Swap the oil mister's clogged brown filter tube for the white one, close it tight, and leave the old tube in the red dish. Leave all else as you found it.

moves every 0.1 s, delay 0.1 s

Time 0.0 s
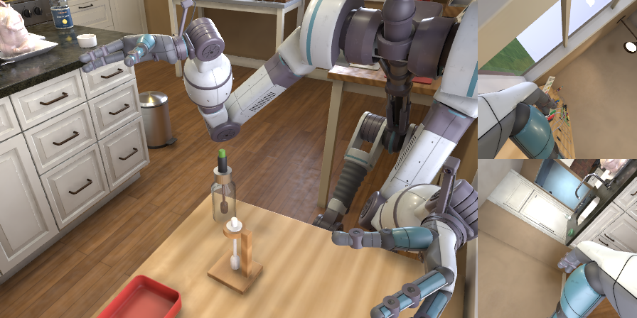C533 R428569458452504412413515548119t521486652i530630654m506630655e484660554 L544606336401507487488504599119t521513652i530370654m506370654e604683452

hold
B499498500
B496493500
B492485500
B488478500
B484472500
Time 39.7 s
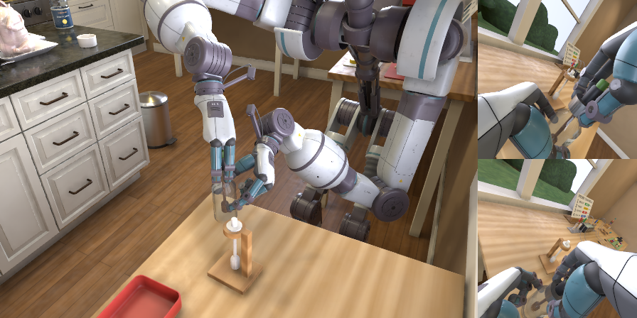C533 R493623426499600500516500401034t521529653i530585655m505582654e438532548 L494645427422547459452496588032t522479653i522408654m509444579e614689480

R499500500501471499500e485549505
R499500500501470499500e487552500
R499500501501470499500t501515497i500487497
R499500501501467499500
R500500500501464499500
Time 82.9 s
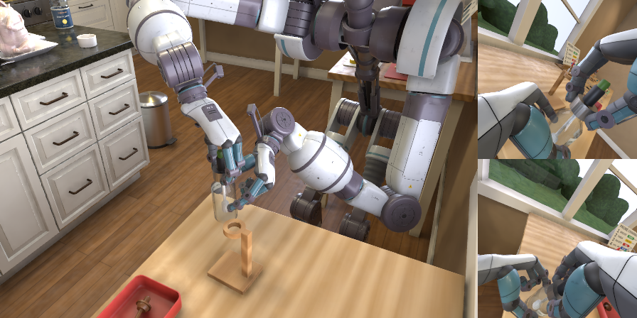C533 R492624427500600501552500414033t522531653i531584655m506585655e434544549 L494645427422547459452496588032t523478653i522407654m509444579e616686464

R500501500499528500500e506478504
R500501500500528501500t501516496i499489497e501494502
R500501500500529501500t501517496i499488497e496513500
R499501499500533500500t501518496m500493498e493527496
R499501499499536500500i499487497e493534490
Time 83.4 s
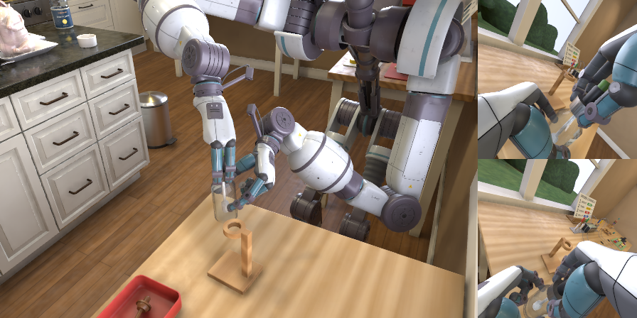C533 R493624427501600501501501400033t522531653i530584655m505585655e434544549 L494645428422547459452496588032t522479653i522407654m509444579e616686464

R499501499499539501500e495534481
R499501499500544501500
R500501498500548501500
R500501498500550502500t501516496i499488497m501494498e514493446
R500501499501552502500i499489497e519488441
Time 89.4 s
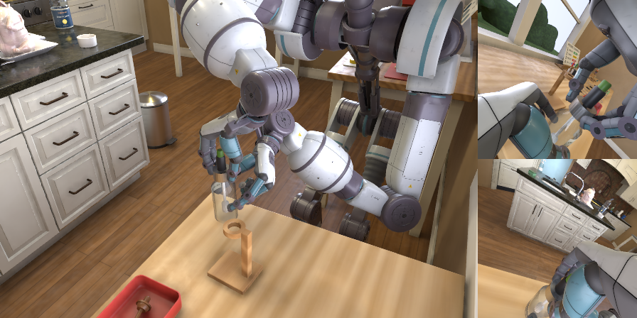C533 R492625427500600500433500574033t520530653i531584655m505582653e469518495 L494645428422547459452496588032t521478653i522407654m509444579e616686464

R498499499500520501500t505519496e561447482
R497499498500511500500t505521495i499484496
R496500499500503500500e510493498
hold
hold
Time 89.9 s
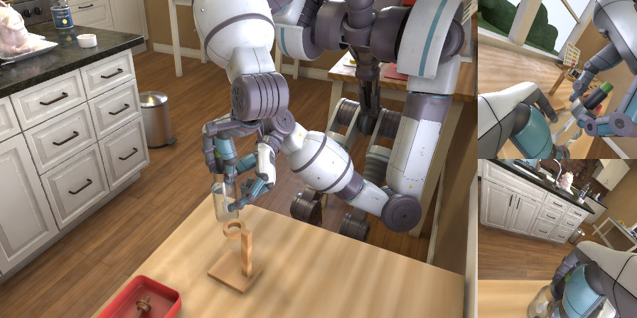C533 R491625427500600500448500585033t520530653i530584655m505582653e485505490 L494645427422547459452496588032t521478653i522407654m509444579e616686464

hold
Rt502511498i500492498m500499500 Lt504465491
R499500500500499500500t499500500i500499500m500499500e496502501
R499500500500498500500t500499500i500501500m500501500e494503502
R499500500500497500500e493504503
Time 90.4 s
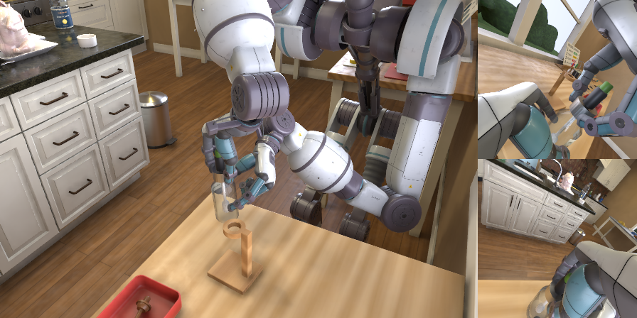C533 R492625427500600500446500584036t520527653i530585655m505582653e483505491 L494645427422547459452496588032t522478653i522407654m509444579e616686464

R499500500500495500500t501500500i500501500m500502500e492504504
R499500500500490500500i500502500m500502500e488506506
R500501500500475500500t501500500m500502500e470518514
R500502500501459500500e451535523
R499501500500452500500t500500499e451535528
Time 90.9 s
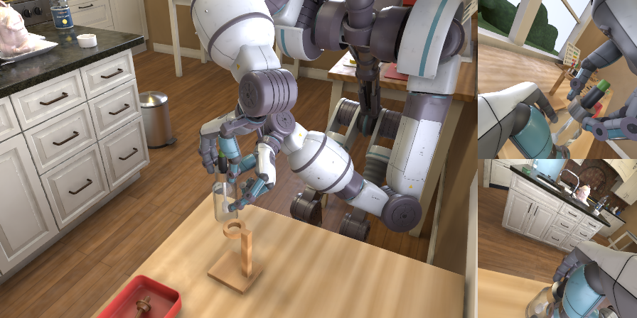C533 R492625427500600501420500560040t521526653i530587655m505585653e471513496 L494645427422547459452496588032t522478653i522407654m509444579e616686464

R500501500500450500500e458527532
R502500500499450500500e460527536
R502500500499450500500t499502500
R501500500499450499500t499502500e465521546
R501500501500450499500t499503500e465524550
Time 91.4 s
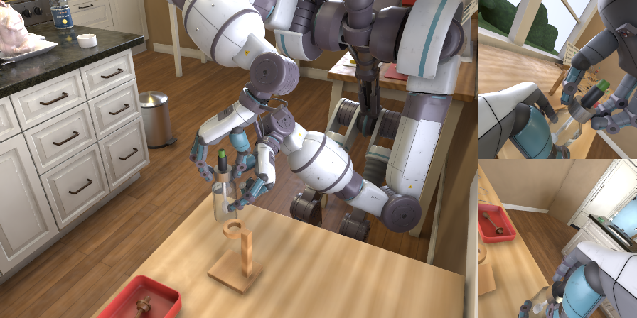C533 R492624426500600501403500475041t521525653i530587655m505585653e451526514 L494645427422547459452496588032t522478653i522407654m509444579e616686464

R500501501499450499500t499502500
R500500501499451500500e475517553
R500500501499459500500
R500499500499469499500e488508535
R500500500499483499500
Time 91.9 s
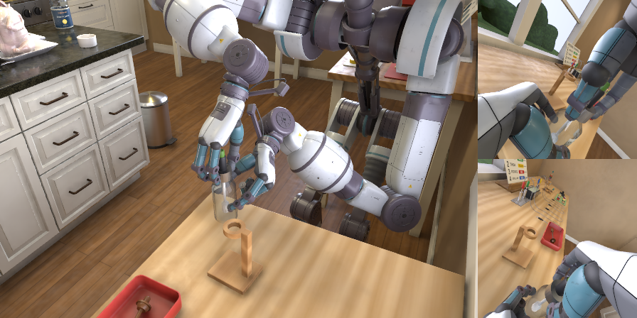C533 R492625426499600501448500415040t520527653i530587655m505585653e439534536 L494645428422547459452496588032t522478653i522407654m509444579e616686464

R500500500499494499500
hold
hold
R500500500500501499500t501500501i500497500m501501502
R500500500500502500500i500495500m501498502
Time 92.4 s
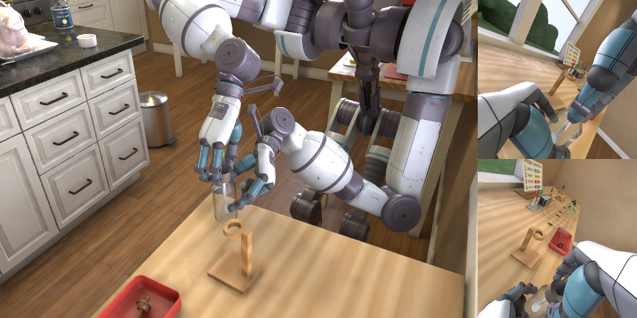C533 R492624426500600500452500412040t520526653i530587655m505586653e439534538 L494645427422547459452496588032t522478653i522407654m509444579e616686464

R500500500500506500500t501499500
R500501500500512500500t501508499i500495499m500500499
R500501500500527500500t502519496i500490497m500498498e510492472
R500500499500541500500t502520496m500498498
R500500498500548500500t503520495i499488496m500496499e522489448
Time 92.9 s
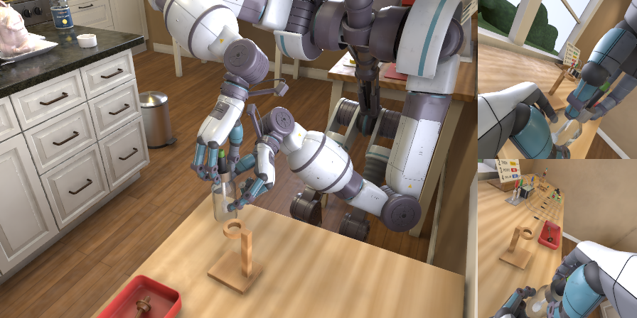C533 R492625427501600499429500429035t520529653i530584655m506584653e441533533 L494645428422547459452496588032t522478653i522407654m509444579e616686464

R500501499501550501500t504521495i499484495m500496499
R499500500501550501500t504523494i499482495m500495499e525496449
R499500500501550501500t504526493i499480494m500495498
R499500500501550501500t505527492e520504460
R499500500501548501500t505526493e522498465
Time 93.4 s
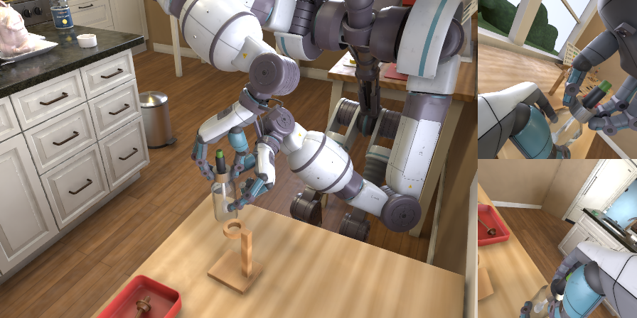C533 R492625427501600499402501520033t520530653i530584654m506582653e453532506 L494645427422547459452496588032t522479653i522407654m509444579e616686464

R499500499501539501500i500481494m500496499e522488474
R499500500501529501500t504525493
R499500500501524500500i500482495e514490487
R499500501501523500500t505523494i499483495m501497499e525472487
R499500500501523500500e548444483
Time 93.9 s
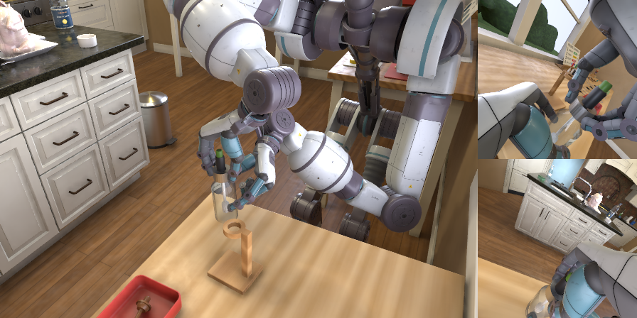C533 R492625427500600500425501566033t519530653i531584654m505582653e460528498 L494645427422547459452496588032t522478653i522407654m509444579e616686464

R499500500500523500500t505522494e567433479
R498499499500520501500e560448482
R497498499500511501500
Re510492498
hold
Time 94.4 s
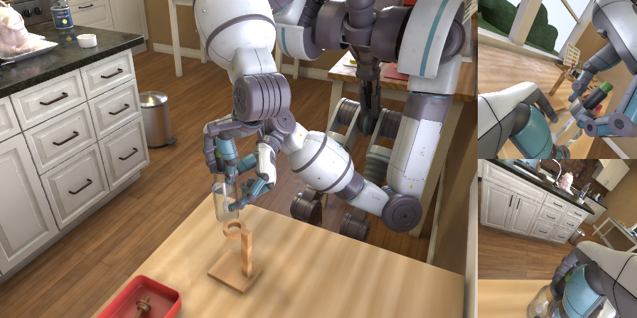C533 R492625427500600500448500585033t520530653i530584654m506582653e484505490 L494645427422547459452496588032t521478653i522407654m509444579e616686464

R499499500t506523494
Rt503513498i499491498m500498500
Rt500501500i500499500m500499500
R498499500500499500500t500499500i500501500m500501500e496502502
R498499500500498500500e493504503
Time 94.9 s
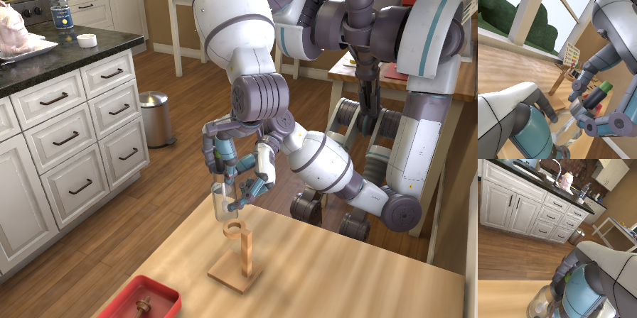C533 R492625427500600500447500585036t519527653i530585655m506583653e484505490 L494645427422547459452496588032t522479653i522407654m509444579e616686464

R499500500500496500500t500501500i500501500m500502500e492504504
R500500500500493500500t500501500i500502500m500502500e492504504
R500501500500483500500t500500499e482510509
R500501500500466500500t501501499e461524519
R500501500500452500500e448535528
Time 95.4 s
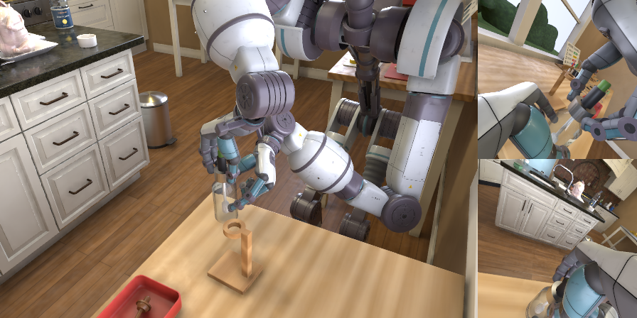C533 R492625427500600501432499573040t519526653i530587655m506585653e479508492 L494645427422547459452496588032t522478653i522407654m509444579e616686464

R500501500500447499500e448537533
R501501500500446500500e453533537
R501500500499446500500t499503500e460523543
R501500500499446500500e461524549
R501500501499445499500
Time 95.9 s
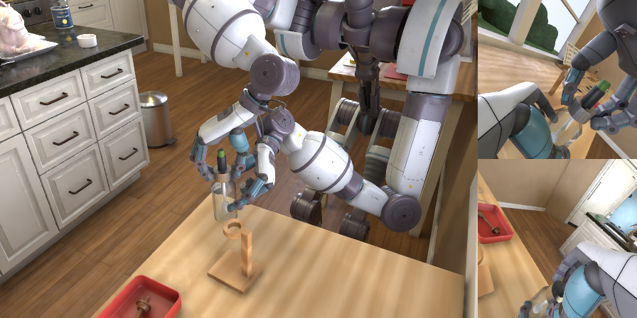C533 R492625426500600501403500478040t520526653i530587655m506585653e451526513 L494645427422547459452496588032t522478653i522407654m509444579e616686464

R500500501499445499500t499503500
R500500501499446499500
R501500501499448499500t499502500e478516556
R500500501499452499500t499501499
R500499500499455499500e488511540
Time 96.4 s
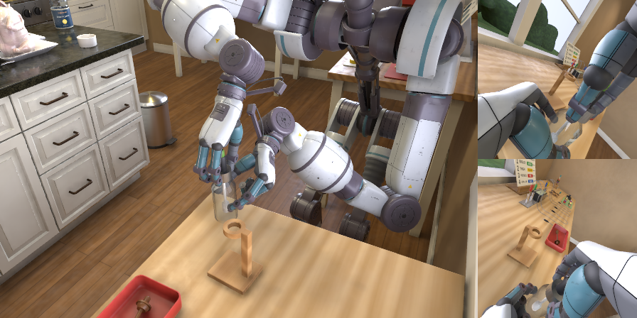C533 R492625427499600501461501408038t520528653i530587655m506585653e438534540 L494645427422547459452496588032t522478653i522407654m509444579e616686464

R500500500499461498500
R499500500499466498500t499500500e496504520 Lt502464491i505533492
R500501501499469499500
R500499500499470499500
R500499499500471499500t500499501e493521505
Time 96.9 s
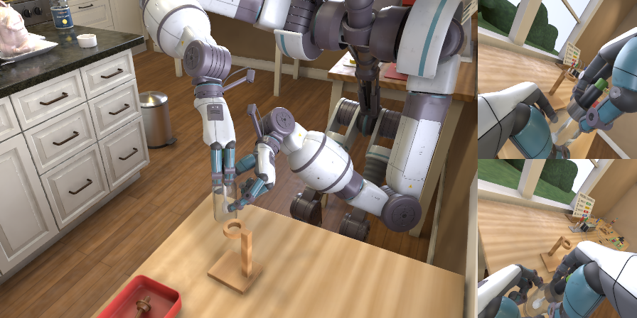C533 R493625427499600500522500402038t519528652i530588655m506585653e436538549 L494645427422547459452496588032t521478653i522407655m509444579e616686464

R500499499500471499500e490537502
R500501500500471499500t501499500e489546500
R499501500500469499500t501500500
R499501500501467499500
R501500500501465499500e499522481
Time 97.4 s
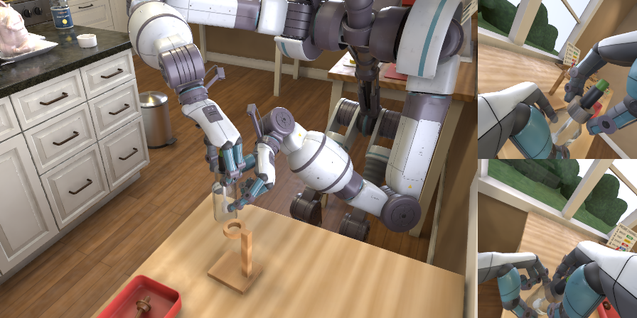C533 R492625427499600500570500429039t519527653i530588655m506585653e432556547 L494645428422547459452496588032t521478653i522407655m509444579e616686464

R501501500501460499500
R500500500501454500500e505518462
R500501500501450500500i500498500e509514453
R500500500501447500500e513508448
R500501500502446501500
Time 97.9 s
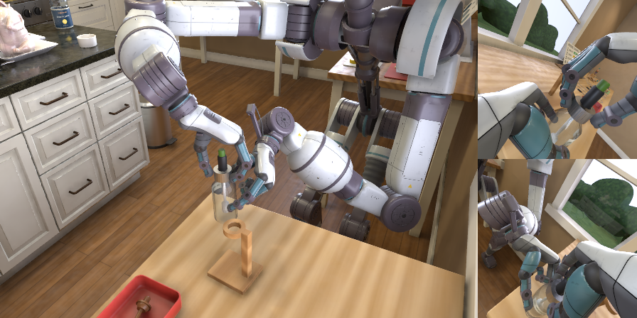C533 R492625427501600499600499504039t519527653i530587655m506586653e435565528 L494645427422547459452496587032t521478653i522407655m509444579e616686464

R500500499501446501500i500498499e520498445
R500501499501446501500i500500499e522489449
R499499499501446502500
R500500499501446503500e524477458
R500500499501446503500i500500501e528453463
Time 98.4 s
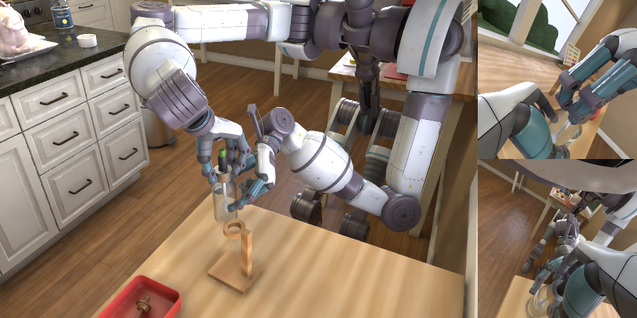C533 R492625427502600499552500585039t519527653i531587654m506586653e446561505 L494645427422547459452496587032t521478653i522407655m509444579e616686464

R499498499501452503500e527446472
R499498500501463503500
R498500501501476502500e509488491
hold
hold
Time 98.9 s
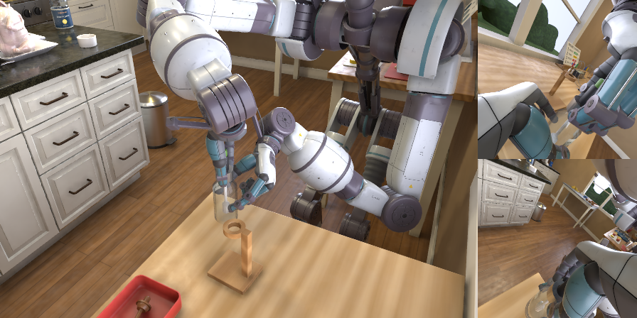C533 R492625427501600500497500600039t520527653i530587655m506586653e453547497 L494645427422547459452496588032t521478653i522407655m509444579e616686464

R500500500500500501500
Rt500501500
Rt502500501i499496500m500502502
R500500500500502500500i499494500
R500500500500505500500i500494500m500502501
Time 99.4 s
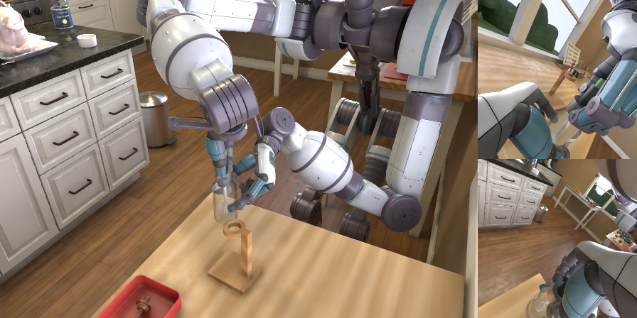C533 R492625427500600500498500600039t521526654i530584655m506587655e453547497 L494645427422547459452496588032t521478653i521407655m509444579e616686464

R500500500500508500500t501503500i500498500m500499500
R500500500500520500500t501512498i500494498m500496499e496501506
R500501500499538500500t501518496i499490497m500494498
R500501500499550500500t501518495i499489496e485505522
R500500501500554499500t502519495i499486496m500494498e481503532
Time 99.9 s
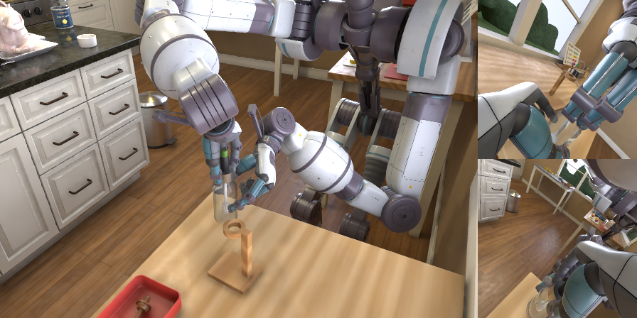C533 R492625427499600500537501593033t521530653i530582655m506586654e451548500 L494645427422547459452496588032t521478653i521406655m509444579e616686464

R500500500499555499500t502522494i500484495m500493498e479501539
R500500500499556499500t502525493i500482494m500492497e478500545
R501500500499556499500t503528492i499480494m501491497e479497550
R500500500499556499500t503531490i499479493m501490497e481493554
R499500499498555500500e485488554
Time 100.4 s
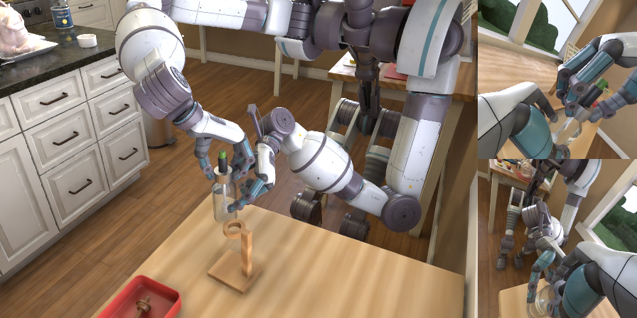C533 R492625427499600501598501519032t521531653i530581654m506585654e441548519 L494645427421547459452496588032t522477653i521406655m509444579e616686464

R499500499498555500500e490481552
R499500500498546499500
R499500500498530499500
R499500500498518500500e502485515
R499500499499514501500
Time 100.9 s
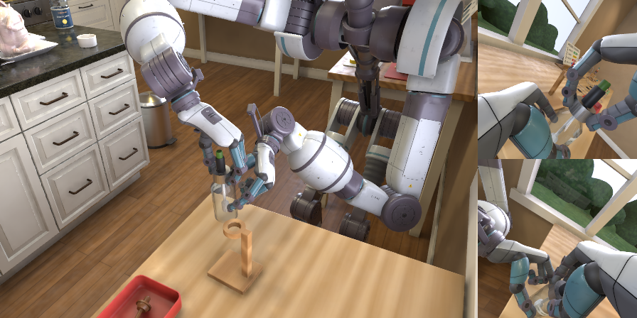C533 R493625427501600501582500443031t521532653i531581654m506586654e437538541 L494645428421547459452496588032t523478653i521406655m509444579e616686464

R499500499499514501500
R499500500499513501500
R499500500499513501500
R499500500499513501500
R499500500500514501500e510474501
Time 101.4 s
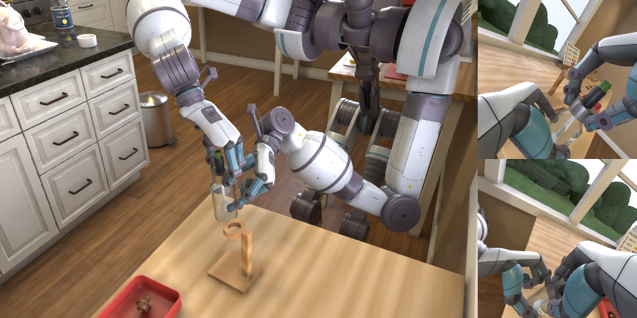C533 R493625427501600500566500425031t521532653i531581654m506586654e439530544 L494645427421547459452496588032t523478653i521406655m509444579e616686464

R499500500500514501500
R499500499500515501500
R499500500500515501500e521462493
R499500500499515501500t504530491i498479493m500488496
R499500500499515501500e527460489
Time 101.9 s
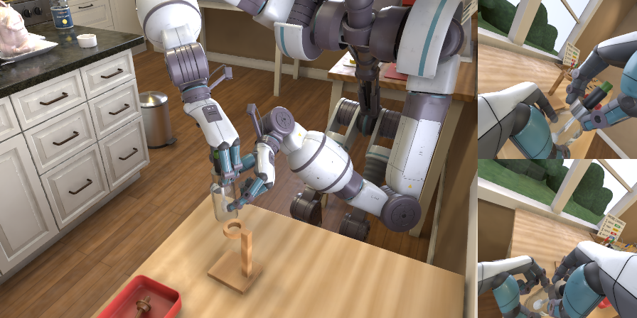C533 R493625427501600500543500410031t521532653i531581654m506586654e448513541 L494645427422547459452496588032t522478653i522407655m509444579e616686464

R499500500500515501500e519473492
R499500500500515501500e510486497
R498500500500515501500e508489497
R498500500500516501500e507491497
R499500500500517501500e500500500
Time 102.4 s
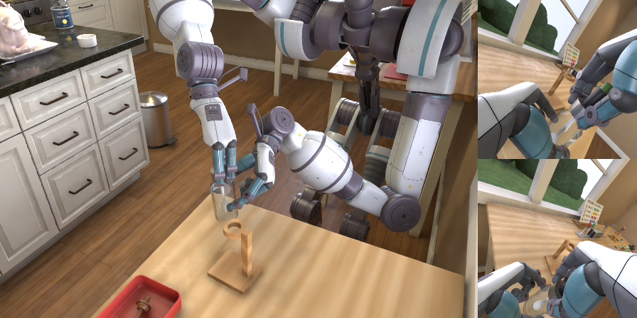C533 R493625427501600501516500401031t522532653i530581654m505585654e454505539 L494645428422547459452496588032t521478653i522407655m509444579e616686464

R499500499500517501500e489514505
R498500499499517501500e483523507
R498500500499518501500e483526505
R499501500500525501500e480533501
R499501499500535501500t502527492i499481494m501490496e481539491
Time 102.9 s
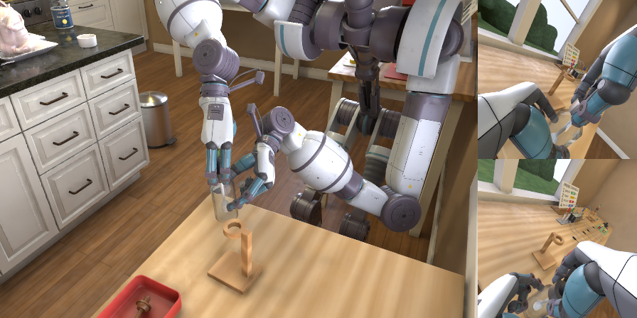C533 R493625427501600501481501402031t522532653i530581654m505585654e447516541 L494645428422547459452497588032t520478653i522407655m509444579e616686464

R498500498499543501500t502530491i499479493m501489496
R498500499499550501500t502530490
R499500499500553502500
R500500498500553502500e510518447
R499500499501550502500e507527451
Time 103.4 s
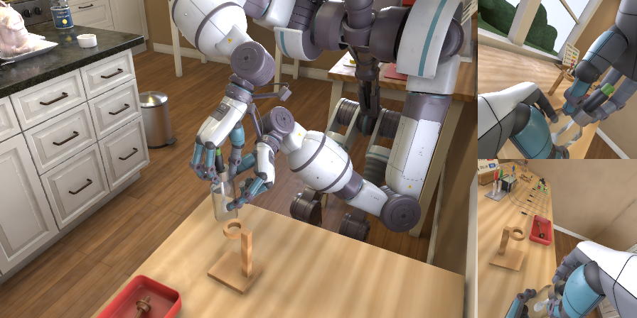C533 R492625426501600500417501444031t522531653i530581654m506585654e448522527 L494645428422547459452497588032t520478653i522407655m509444579e615686464

R498501501501539501500
R499500501501528502500
R500499501501523502500e512498478
R500499501501521501500e514494480
R499500500501521501500e514492482
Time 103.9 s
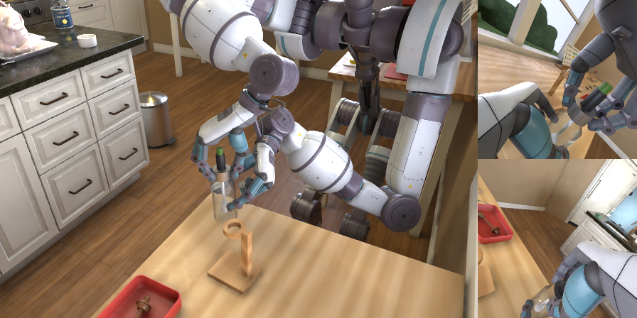C533 R492625426501600499400501505031t522531653i530581654m506585654e453529508 L494645428422547459452497588032t520478653i522407655m509444579e616686464

R499499500501521501500
R500499500500521501500e510498485 Lt505464490
R500499501500522500500
R499499501501522500500
R499499500501521500500
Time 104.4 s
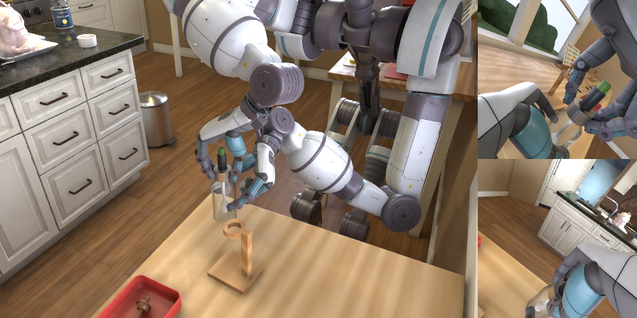C533 R492625427500600499408501540031t522531653i530581654m506585654e457528502 L494645428422547459452496588032t520479653i522407655m509444579e616686464

R500499500501521500500e510495489
R500499501501521500500e516484489
R500499501500520500500e519478490
R501499501500519500500e534461487 Lt505464490
R500499500500520500500e555442482
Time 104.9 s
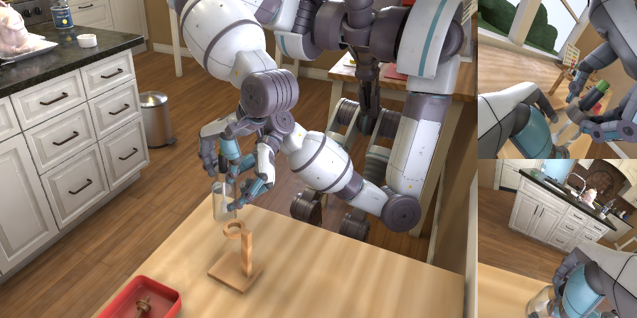C533 R492626427500600500431500573031t521531653i530581654m506585654e467521495 L494645428422547459452496588032t520478653i522407655m509444579e616686464

R500498500500520500500e564442480
R499497500500514500500t502526493i499483495m501491497e545465486
R498498500500506500500t502521495i499486496m501492497
Rt504525493i499484495m501491496
Rt505529492i499483494m500490496
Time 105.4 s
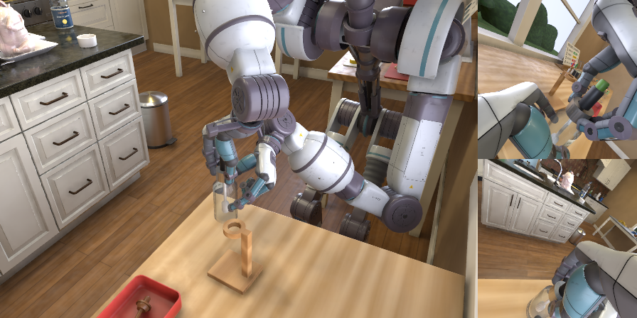C533 R491626427500600500448501585032t519530653i530580654m506585654e485505490 L494645428421547459452496588032t521479653i522407655m509444579e616686464

Rt505526493i499485495m500491497
Rt502511498i500494498m500496499
Rt500499500i500501500m501500500
R500498500501499500500m500501500
R500499500501498500500t500499500i500501500m500501500e494504502
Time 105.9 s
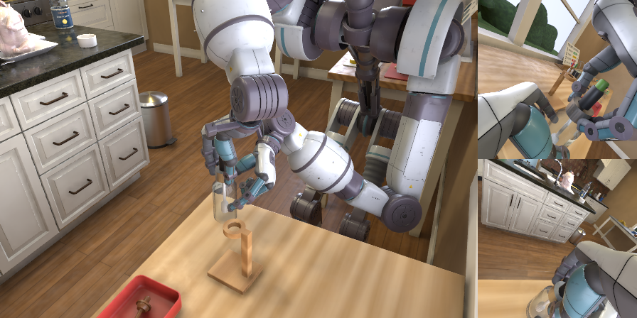C533 R491625427500600500447500585036t518527653i530581654m506586654e485505490 L494645427422547459452496588032t521479653i522407655m509444579e616686464

R500499500500495500500i500501500m500501500e490506503 Lt506464491i505532491
R500500500500491500500t500499500i500502500m500503500e488506505
R501501500500476500500t500498499i500504500m500503500e474515513
R502502501500458500500i500503500m500502500e453532523
R500501501500448500500t500499499m500499500e445537532
